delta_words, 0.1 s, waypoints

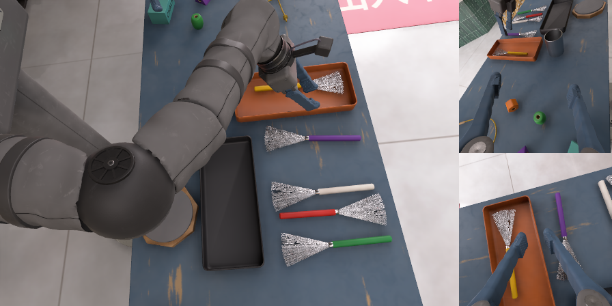R 122 594 368, 52 86 0, -2 1 -100, 32. L -187 520 649, 48 56 -68, -86 44 -25, 124. Camera 1484, -10 93 37, 99 11 0

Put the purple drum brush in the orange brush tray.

R right 22 down 11 near 45 ccw 2 L right 0
